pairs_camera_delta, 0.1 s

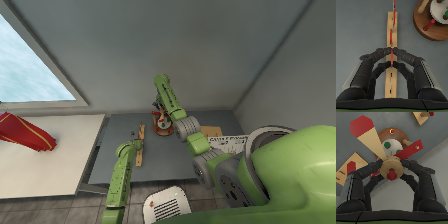R -31 -18 828, 1 61 79, -79 -49 38, 34, tips 18 -26 145, 18 25 145, -18 25 146, -18 -24 145. L -214 220 805, -3 7 100, 100 -5 4, 0, tips 18 7 146, 18 -6 146, -18 -7 146, -18 7 146. Base. Camera 862, 0 -63 -78

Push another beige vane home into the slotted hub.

R: position x=+0 y=+0 z=+0 rotation rx=-0.1 ry=+0.1 rz=+0.0 grip=-15 thumb thumb_x=-1 thumb_y=+24 thumb_z=-9 index index_x=+3 index_y=-35 index_z=-17 middle middle_x=+3 middle_y=-35 middle_z=-15 ring ring_x=+3 ring_y=+35 ring_z=-18 | L: position x=+14 y=-27 z=-19 rotation rx=+1.6 ry=+2.9 rz=-7.1 thumb thumb_x=+0 thumb_y=-13 thumb_z=-7 index index_x=+0 index_y=+20 index_z=-11 middle middle_x=+0 middle_y=+21 middle_z=-12 ring ring_x=+0 ring_y=-21 ring_z=-12 | base forward=+0 left=+0 turn_left=+0.0
